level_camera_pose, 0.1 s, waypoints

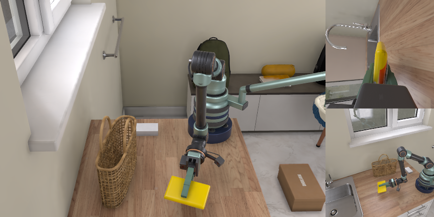R 69 820 793, -27 28 -92, 7 96 27, 21. Camera 881, 0 54 84, 100 0 0
R517705448473528408507596527021

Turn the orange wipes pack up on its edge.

R517702448473528408462585537015
